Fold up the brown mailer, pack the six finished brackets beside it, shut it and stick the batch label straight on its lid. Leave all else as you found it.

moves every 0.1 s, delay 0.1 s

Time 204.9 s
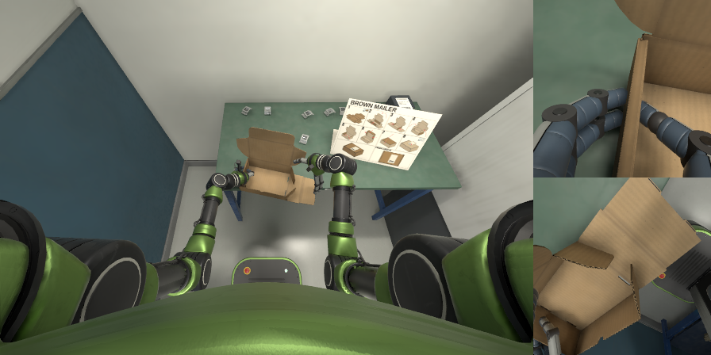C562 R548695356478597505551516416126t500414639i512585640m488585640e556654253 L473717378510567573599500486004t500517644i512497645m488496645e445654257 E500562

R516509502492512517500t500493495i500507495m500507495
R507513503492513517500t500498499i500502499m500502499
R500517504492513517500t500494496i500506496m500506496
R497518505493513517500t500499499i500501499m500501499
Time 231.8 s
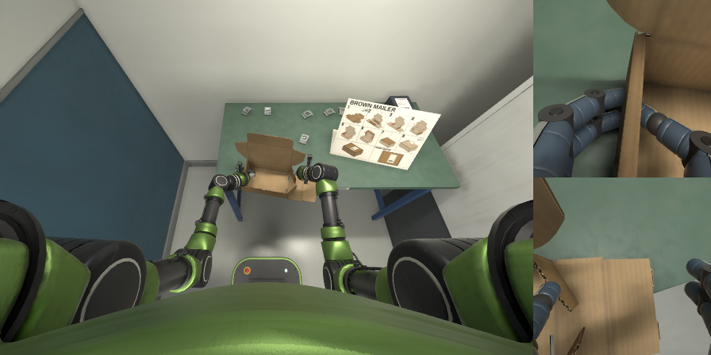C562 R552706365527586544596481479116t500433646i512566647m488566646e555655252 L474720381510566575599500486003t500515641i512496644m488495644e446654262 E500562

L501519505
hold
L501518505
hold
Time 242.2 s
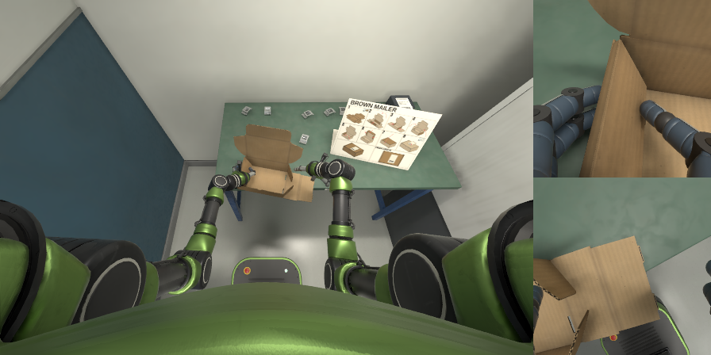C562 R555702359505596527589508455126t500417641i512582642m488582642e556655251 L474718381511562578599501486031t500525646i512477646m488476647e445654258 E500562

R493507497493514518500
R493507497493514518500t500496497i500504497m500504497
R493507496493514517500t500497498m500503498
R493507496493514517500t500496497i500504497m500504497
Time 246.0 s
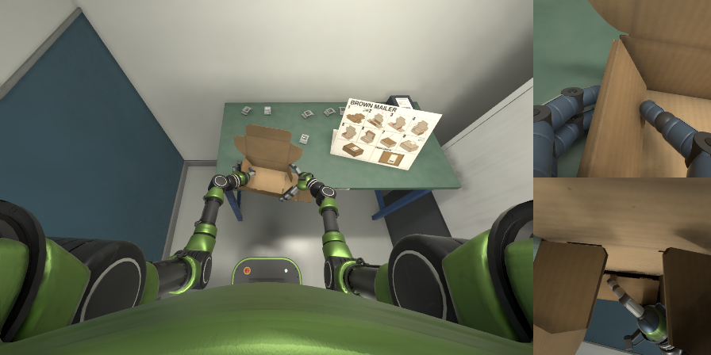C562 R523718362419550529477519404126t500403631i512599631m488599631e556655252 L474718381511562578599501486032t500525646i512476647m488476647e445654258 E500562

R499499499
hold
Ri500498501m500497502
Rt500503502i500498501m500496503
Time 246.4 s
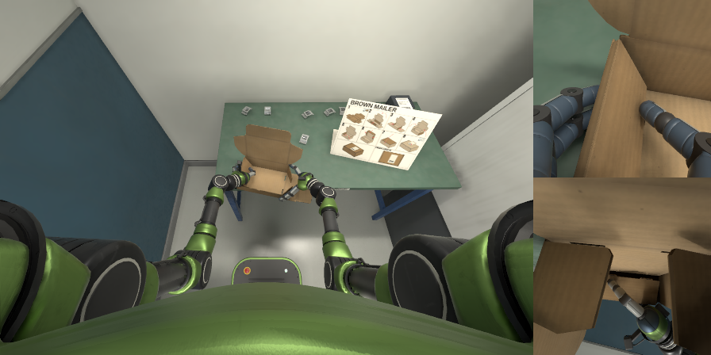C562 R523718362419550529477519404126t500406633i512597633m488598632e556655252 L474718381511562578599501486032t500524645i512476647m488475647e445654258 E500562

Ri500498501 Lt500500501m500502500
Rm500496502
Ri500499501 Lm500502499
Rt500504503
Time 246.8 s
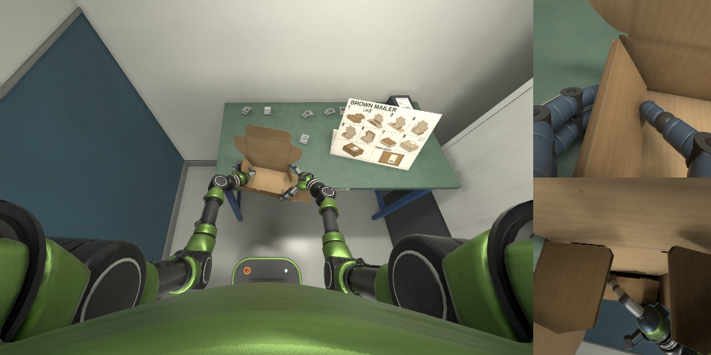C562 R523718362419550529477519404126t500406633i512595634m488597633e556655252 L474718381511562578599501486032t500525646i512476647m488475647e445654258 E500562

Ri500498501 Lm500503499
Rt500504503 Lt500501500
hold
Rt500505503i500497501m500496502
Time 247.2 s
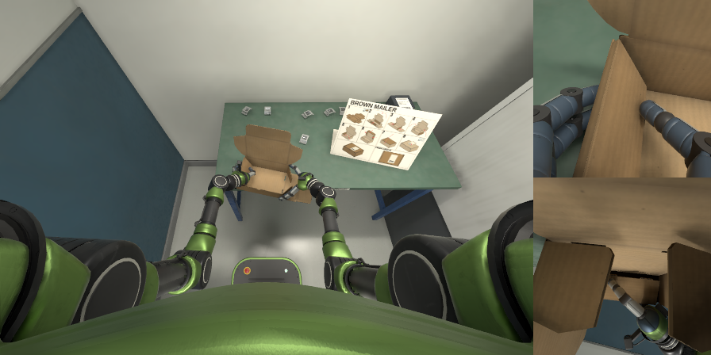C562 R523718362419550529477519404126t500407634i512594634m488595633e556655252 L474718381511562578599501486032t500525646i512476647m488475647e445654258 E500562

Li500501500
Rt500505503i500497502
Rt500505503i500496502 Lt500499500
Lt500499499m500504499
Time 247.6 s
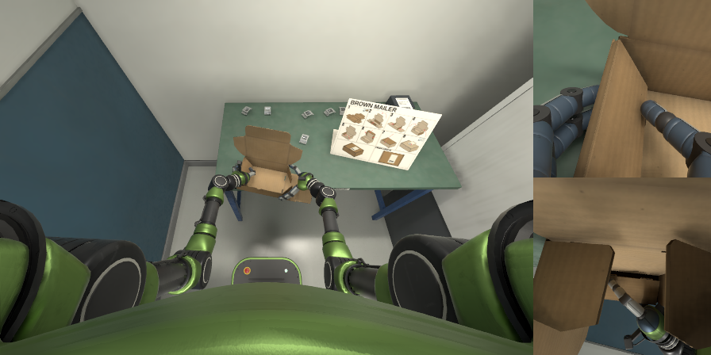C562 R523718362419550529477519405126t500408635i512593634m488593634e556655252 L474718381511562578599501486033t500526646i512476647m488475647e445654258 E500562

R499500499i500496502
R499500498
Ri500496503
R499499497 Lt500499500i500502500
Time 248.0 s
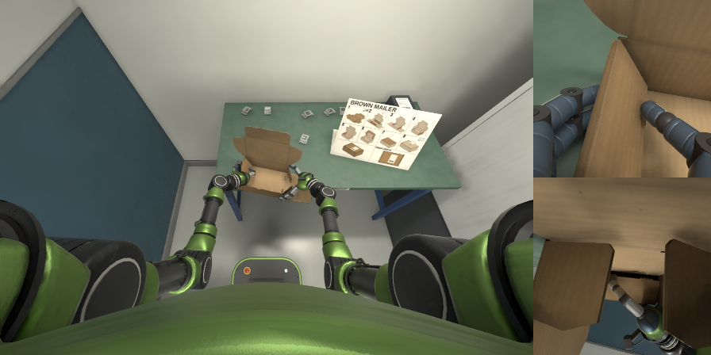C562 R523718362419550529477519404126t500409635i512592635m488593634e556655252 L474718381511562578599501486033t500525645i512476647m488475647e445654258 E500562

R499499497i500496503 Lm500505499
Ri500495503
Rt500504503m500496503
Ri500496502 Li500501499
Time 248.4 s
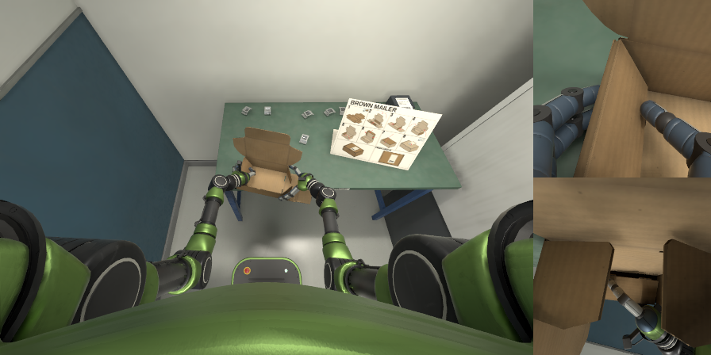C562 R523718361419550529477519404126t500409635i512591636m488592634e556655251 L474718381511562578599501486033t500525645i512476647m488475646e445654258 E500562

hold
Rt500505503i500496502
Ri500496502m500496502 Lt500498500
hold
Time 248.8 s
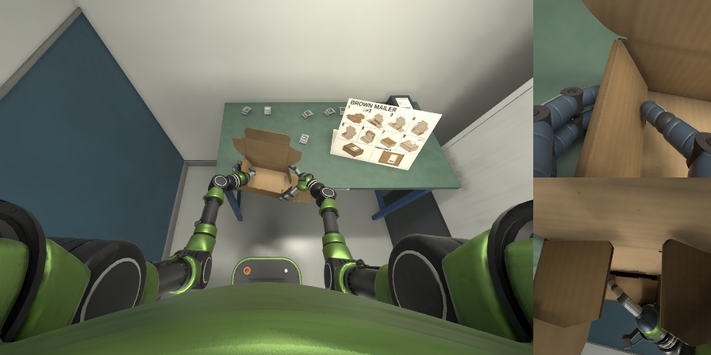C562 R523718361419550529477519404126t500409636i512590636m488591636e556655251 L474718381511562578599501486033t500525645i512476646m488475647e445654258 E500562

hold
Ri500496503 Lt500499500m500506500
Lt500498500m500505500
L499501499t500490497i500507498m500509498
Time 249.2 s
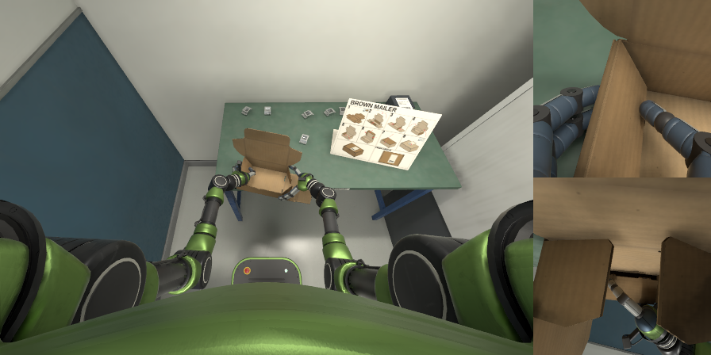C562 R523718361419550529477519404126t500410636i512590637m488589636e556655251 L474718381511562578599501486032t500525645i512476646m488475647e445654258 E500562

L498502500t500482493i500513496m500514495
L498504500t500481492i500516495m500517494
Rm500497502 L499505499t500490496i500513496
Ri500495502 L501506498t500499501i500509498m500510497
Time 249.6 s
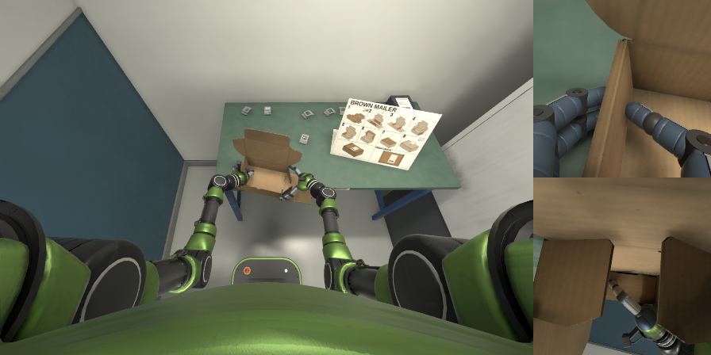C562 R523718361419550529477519404126t500410636i512590637m488590636e556655251 L473719381511561578599501486010t500509640i512482644m488481645e445654259 E500562

R498500500 L502507497t500505504i500504500m500506499
L502508497t500507504i500501501m500503500
Ri500496502 L502508498t500507503i500500501m500502500
Lt500506502i500500501m500501500
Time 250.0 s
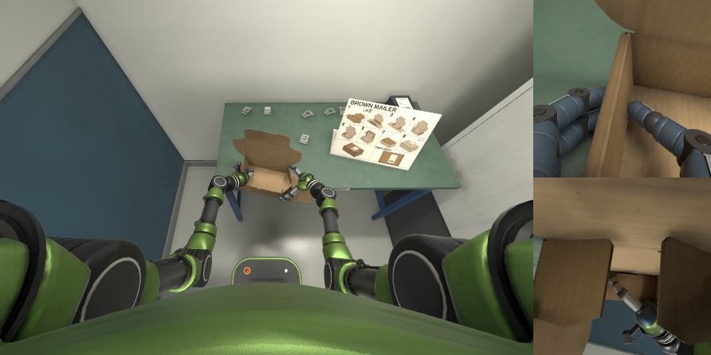C562 R523718361419550529477519404126t500410636i512589637m488589636e556655251 L473721381511561578599501486017t500515644i512482646m488481646e445654260 E500562

Lm500501500
Rm500496502 Lt500503501i500499500m500501500
Lm500501500
hold
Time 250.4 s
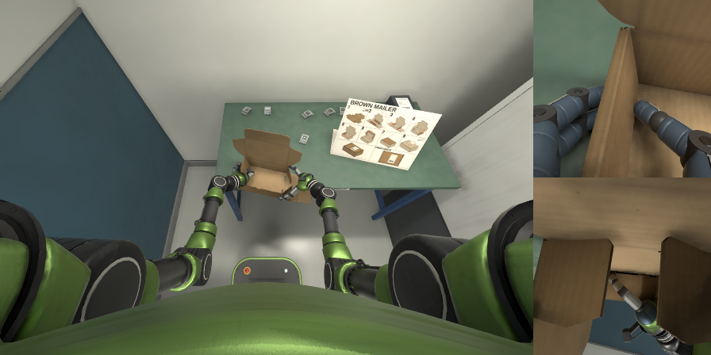C562 R523718361419550529477519404126t500410636i512589637m488589636e556655252 L473721381511562578599501485022t500519645i512480647m488480646e445654261 E500562

Lm500501500
Ri500495503 Lt500501500i500499500
Lm500501500
hold
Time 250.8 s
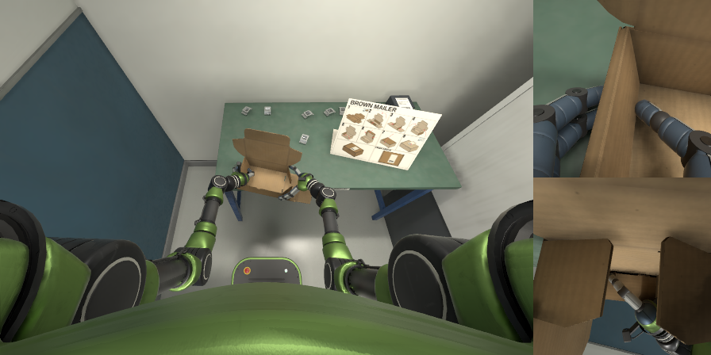C562 R523718361419550529477519404126t500410636i512589637m488589636e556655252 L473721381511562577599501485024t500521645i512480646m488479647e445654261 E500562

hold
L501501499501500500500m500501500
L501500499501502500500m500501500
L500497500501504499500m500499500
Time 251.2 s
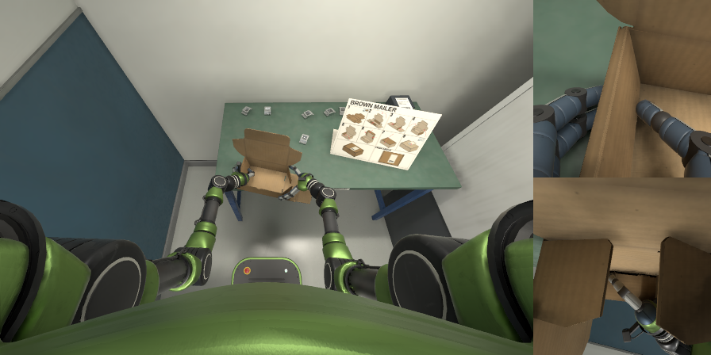C562 R523718361419550529477519404126t500410636i512589637m488589636e556655252 L473721381512562577599501484025t500521645i512479646m488479647e445654261 E500562

L500495500501506499500t500501500i500499500m500499500
L500494501501507498500
L500494501500508498500t500501500
L500495501500508498500t500501500i500501500
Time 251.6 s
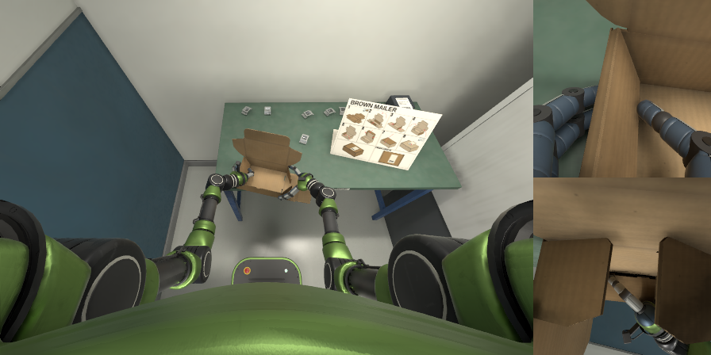C562 R523718361419550529477519404126t500410636i512588637m488588637e556655251 L473720381519562576597499476030t500523646i512476647m488476647e445654262 E500562

L500497500500507498500
Ri500498501 L500500500500505498500i500503499
L500502499m500503499
L500504499i500504498m500504498
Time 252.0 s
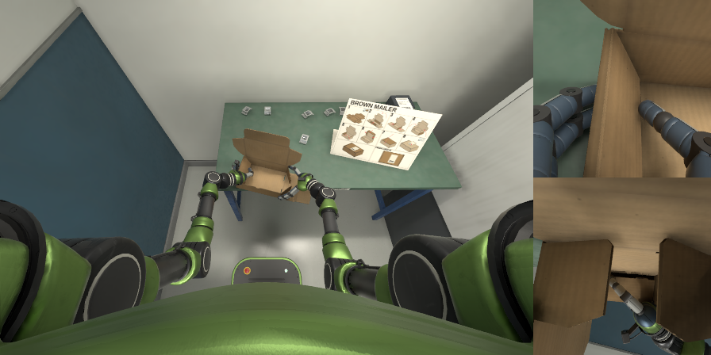C562 R523718361419550529477519404126t500411636i512587638m488588637e556655251 L473720382525561575596497470032t500524646i512474647m488475648e444653264 E500562

L500505499i500505498
L500506499m500505498
L500507498i500506499
Rt500504502m500497502 L500508498i500506499m500505499
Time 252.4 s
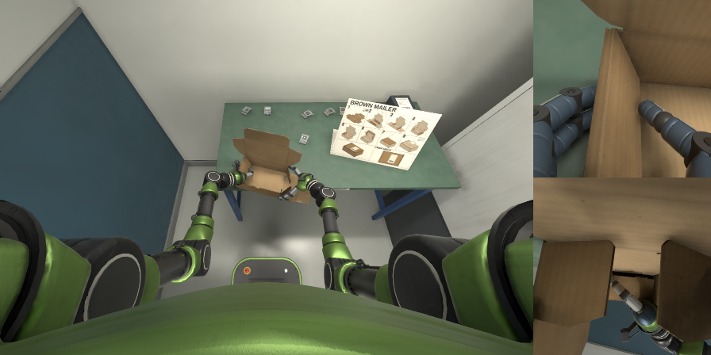C562 R523718361419550529477519404126t500411637i512587638m488588637e555655252 L473720382525562574595497470031t500524646i512475647m488475647e444653266 E500562

Ri500498501m500495503
Ri500497501 Lt500499499m500505499
Rt500505503i500496502m500493504 Li500506498
Rm500493504 Lm500505499
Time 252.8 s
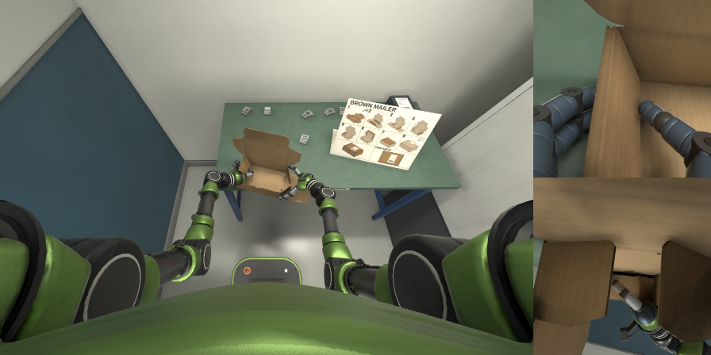C562 R523718362419550529477518404126t500412637i512586638m488588637e555655252 L473721383524563574596498471030t500523645i512476647m488476646e444653267 E500562

Rt500506503i500496502m500492504 Lt500499500i500506498
Rt500506503 Lt500498499i500504499m500503499
Rt500505503i500497502 Lt500494499i500506499m500505499
Lt500490497i500509498m500508498
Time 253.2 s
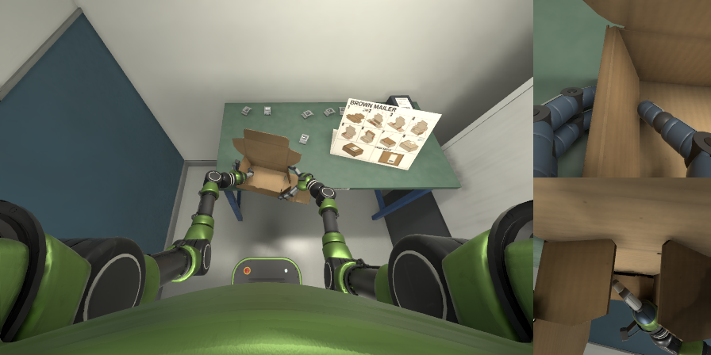C562 R523718362419550529477518404126t500413638i512586638m488587638e555655252 L473721383524563574596498471029t500522645i512476646m488476646e444653267 E500562

Lm500509498
Rt500504502m500493504 Lt500496499i500508498
Rt500502502i500499501m500495503 Lt500501501i500506499m500506499
Rt500501501i500499500m500497502 Lt500504501i500504499m500504499
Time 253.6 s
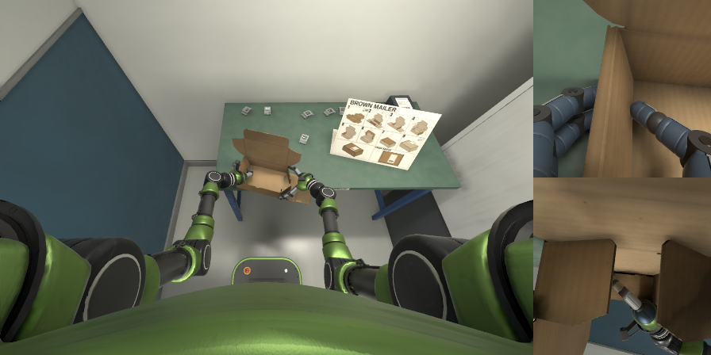C562 R523718362419550529477519404126t500413638i512586639m488587638e555655252 L473721383523563574596498472022t500516643i512477646m488477646e444653267 E500562

Ri500501500m500498501 Lt500504501i500503499m500503499
Rt500501500i500501499m500499500 Lt500504501
Ri500502499m500499500 Li500502500m500502500
Ri500501499m500499500
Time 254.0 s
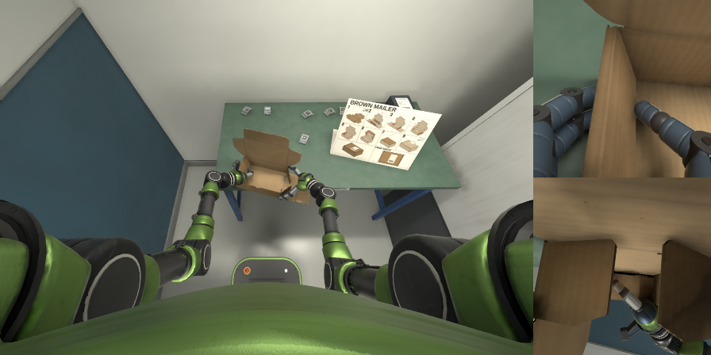C562 R523718362419550529477519404126t500412637i512587638m488589637e555655252 L473721383524563574596498471028t500521645i512476646m488476646e444653267 E500562

Rt500500501i500502499 Lt500499500i500504500m500503500
Rt500502501i500499500m500498501 Li500504499m500504499
L499504498t500499500m500503499
R498500500t500501500i500499500m500499500 L499502499t500501500i500503499
Rt500499500i500501500m500501500 L499500499
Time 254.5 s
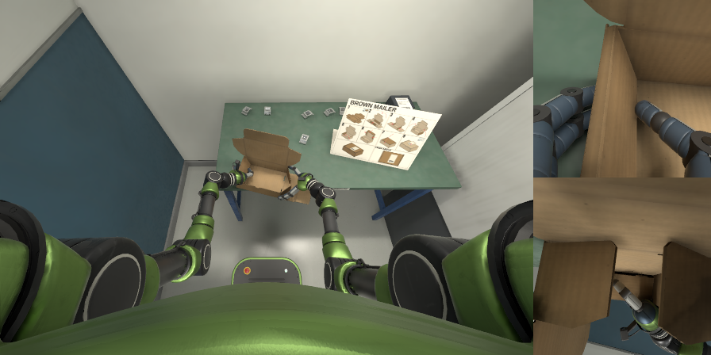C562 R523718362419550529477519404126t500412637i512587637m488589636e555655252 L473721382524563574596498471028t500520645i512476647m488476647e444653267 E500562

R497500500 L498498500i500502500m500502500
R497499500 L498496500i500503499
Rm500498501 L498494501t500498499i500504499m500504499
Rt500502500m500497501 L499493501i500505499m500505499
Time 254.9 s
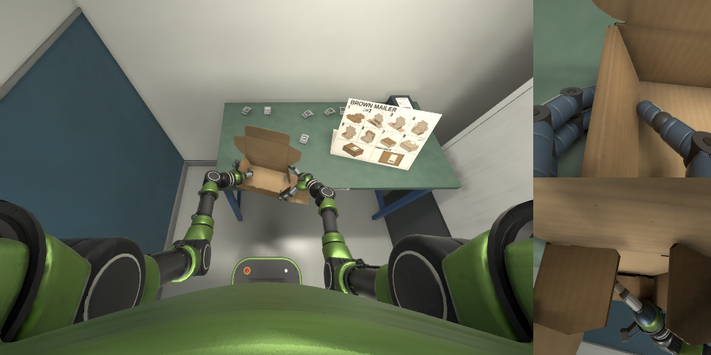C562 R522718361419550529477519404126t500410636i512589637m488592635e556655251 L473721382524563574596497471030t500522645i512475647m488475647e444653266 E500562

R499499499t500503501 L500493501500502498500t500497500
Rm500497502 L500495502500504497500t500497499i500506498m500506498
Rt500503501m500496502 L500497504499506496500t500497500i500505499
L500499504499506496500t500499500i500504499m500505499
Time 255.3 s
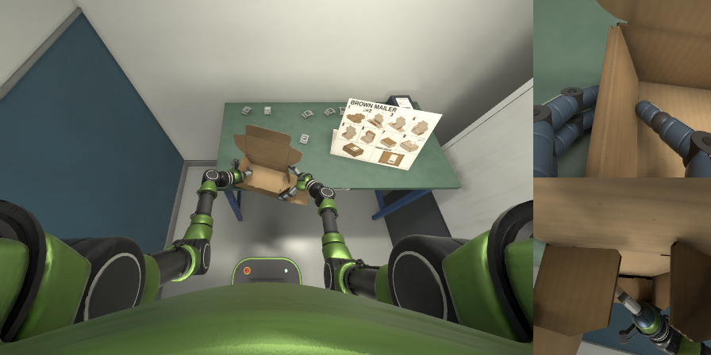C562 R522718361419550529477519404126t500411636i512589637m488591635e556655251 L473719383527562574595496469028t500520645i512476647m488475647e444653267 E500562

Rt500502501m500495503 L500499503499505497500t500501500i500502499m500503499
Rt500498499i500501499m500499501 Li500502500
Rt500499499i500498501 L500499499500501499500i500501500m500502500
Rt500501501i500496502m500498501 L500499499m500503499
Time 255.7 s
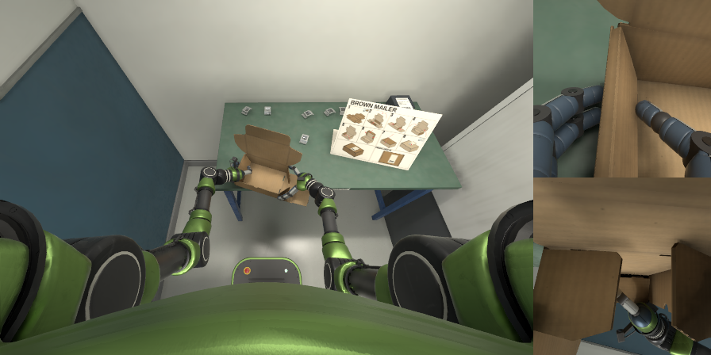C562 R522718361419550529477519404126t500411636i512589637m488591635e556655251 L473719384533562571593492464028t500521645i512476647m488476647e443652271 E500562

Rm500497502 Lt500498500i500503499m500505499
Ri500497502 Lt500497500i500504499
hold
Rt500502501i500498501m500497502 Lt500499500m500504499
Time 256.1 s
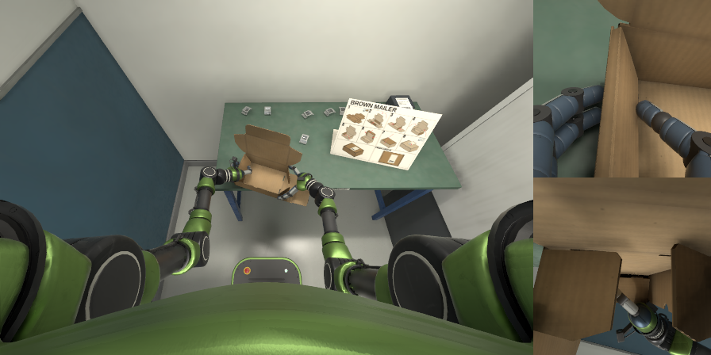C562 R522718361419550529477519404126t500411636i512585639m488590636e556655251 L473718384533562571593492464028t500521645i512476647m488476647e443652271 E500562

Ri500498501m500496502 Li500502499m500503499
Ri500499501m500498502 Lt500501500
Rt500500501i500501500m500499500 L501501499i500501500
Rt500498499i500502499m500502499 L500503499t500501500m500502499
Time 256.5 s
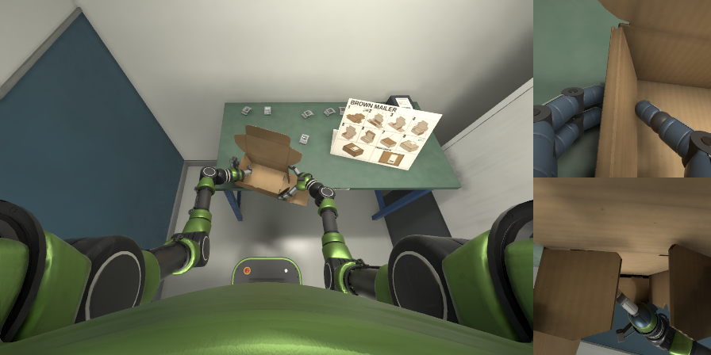C562 R522718361419550529477519404126t500412636i512585640m488590636e556655251 L473718384533562571593492464027t500521645i512477646m488476647e443652271 E500562

Rt500496498i500503498m500503498 L500504499t500501500i500501500
Rt500501500i500500499m500499500 L500503498
Rt500500499i500501499m500501500 Lt500499500m500503500
Rt500494496i500509495m500506497 L500502498t500497499i500503499m500504499
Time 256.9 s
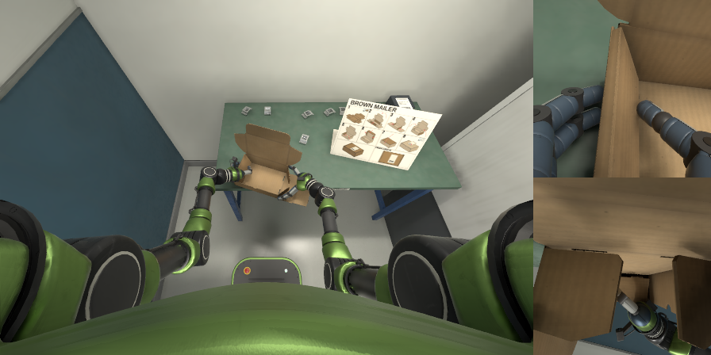C562 R522718361419550529477519404126t500409635i512587638m488593634e556655251 L473719385533562571593492464029t500522645i512476647m488476646e443651272 E500562

Rt500491494i500510494m500508496 Lt500496499i500504499m500505499
Ri500509495m500505497 Lt500497499i500503499m500504499
Rt500497498i500504497m500499500 Lt500499500i500501500
Rt500497498i500505497m500500499 Lm500502500
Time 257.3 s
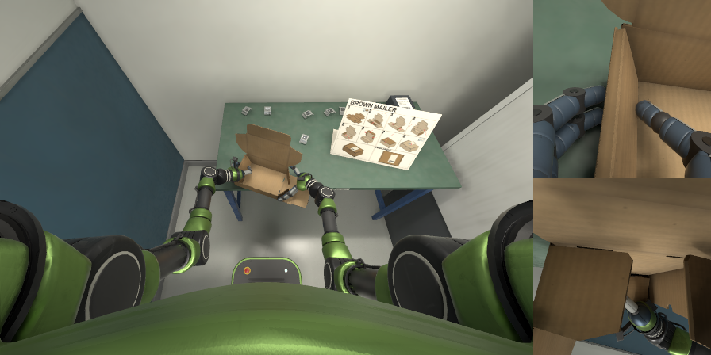C562 R522718362419550529478519404126t500402630i512595633m488600631e555655252 L473720385533563571593492464026t500520645i512478646m488477646e443651272 E500562

Rm500501499
Lt500501500m500501500
hold
hold
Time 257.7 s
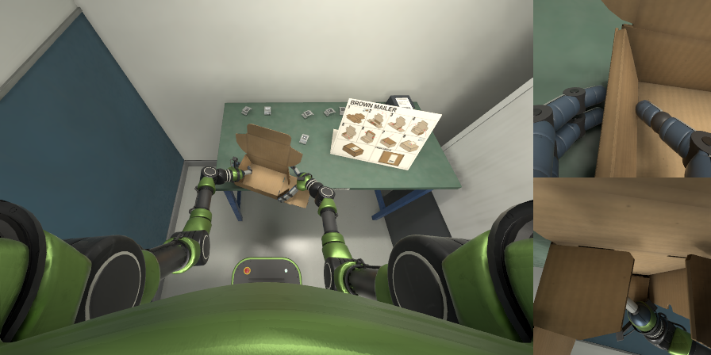C562 R522718362419550529478519404126t500399628i512600630m488599631e556655252 L473720385533563571593492464026t500521645i512478646m488477647e443651272 E500562

hold
hold
R498499496500506500500t500499499i500501499m500501499 L500502498
R496499493501511500500t500501500m500499500 L500504498
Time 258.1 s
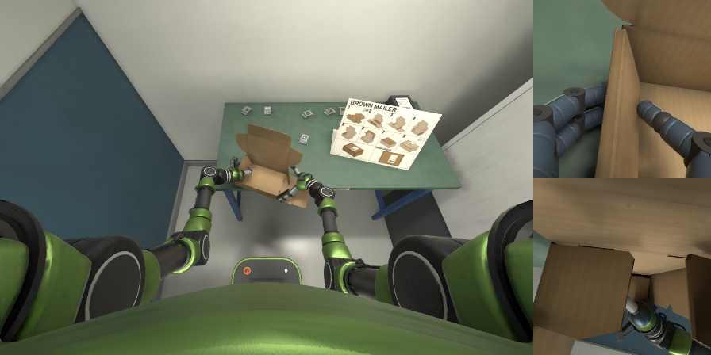C562 R522718362419550529477519404126t500399628i512600630m488600630e556655252 L473720385533563571593492464027t500522645i512478646m488477647e443651272 E500562

R495499492501513500500i500499500m500501500
R496499493501511500500m500501500
R498500495500507500500
Rt500497498m500499500
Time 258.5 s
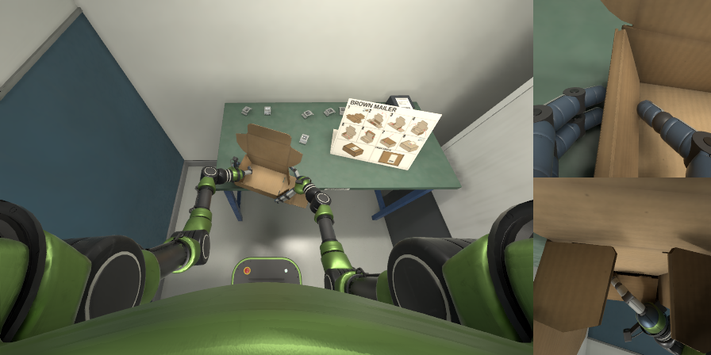C562 R521718360423550540465520409126t500403631i512599631m488600630e555655245 L473720385533563570593492464028t500522645i512478646m488477647e443651273 E500562

R499500499
Rt500499500i500498501m500498501
Rt500503502m500501499
R499499499t500508506i500495503m500498502
